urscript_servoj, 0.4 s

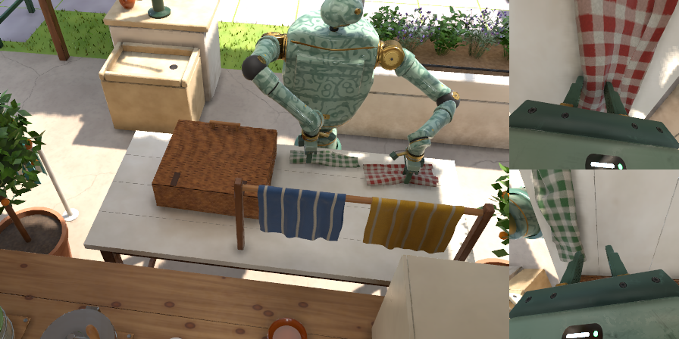R joints 116 11 -129 103 -84 62 140, 400 -49 105, -10 1 -99, 98 17 -10, 42. L joints 22 60 -29 112 95 -110 -20, 381 366 19, 1 -1 -100, -100 -1 -1, 38. Torso joints 359. Base. Camera 1771 -70 1474, -67 -10 -73, -14 99 0
servoj([2.0302, 0.1877, -2.2514, 1.8055, -1.4721, 1.0877, 2.4364]) # right
rq_move(157) # right
servoj([0.3761, 1.0552, -0.5105, 1.9627, 1.6660, -1.9269, -0.3445]) # left
rq_move(166) # left
set_torso([0.359])
set_base([0.000, 0.000, 0.0000])

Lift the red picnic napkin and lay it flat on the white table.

servoj([0.3716, 1.0515, -0.5092, 1.9599, 1.6572, -1.9218, -0.3650]) # left
rq_move(181) # left
set_base([0.000, 0.000, 0.0001])
